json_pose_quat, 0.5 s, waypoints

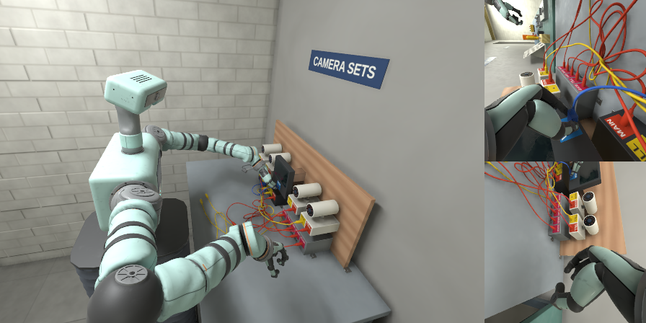R 421 -361 193, 31 -37 -87, 77 64 0, 11, tips 14 22 91, 15 56 92, 5 36 62. L 600 111 138, 68 1 -73, 0 100 1, 6, tips 13 -27 104, 13 -52 105, 6 -38 52. Base. Camera 175 -728 779, 25 84 -48, 96 -26 5
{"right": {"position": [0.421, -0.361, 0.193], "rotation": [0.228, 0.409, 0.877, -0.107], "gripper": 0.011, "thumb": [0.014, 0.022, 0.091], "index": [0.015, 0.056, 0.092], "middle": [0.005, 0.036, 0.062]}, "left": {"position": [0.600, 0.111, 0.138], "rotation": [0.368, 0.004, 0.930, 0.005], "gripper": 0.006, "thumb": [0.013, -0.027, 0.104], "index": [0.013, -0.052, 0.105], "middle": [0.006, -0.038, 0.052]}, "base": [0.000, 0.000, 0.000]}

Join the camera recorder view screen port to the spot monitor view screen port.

{"right": {"position": [0.422, -0.360, 0.193], "rotation": [0.229, 0.405, 0.879, -0.107], "thumb": [0.015, 0.023, 0.091], "middle": [0.005, 0.037, 0.061]}, "left": {"position": [0.612, 0.113, 0.136], "rotation": [0.373, 0.002, 0.928, 0.002], "gripper": 0.000, "thumb": [0.017, -0.059, 0.087], "index": [0.020, -0.021, 0.088]}, "base": [-0.001, 0.000, 0.000]}
